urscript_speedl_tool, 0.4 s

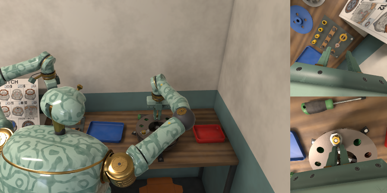R 78 880 1145, 0 100 0, 100 0 8, 10. L -459 791 1183, 0 100 1, -45 0 89, 44. Base. Camera 991, 1 55 84, 100 -2 0

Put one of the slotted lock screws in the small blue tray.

speedl(in_tool([0.001, 0.002, -0.032, 0.00, 0.00, 0.00]), a=5) # right
rq_move(238) # right
speedl(in_tool([0.000, 0.000, 0.000, 0.00, 0.00, 0.00]), a=5) # left
rq_move(153) # left
set_base([0.000, 0.000, 0.000])
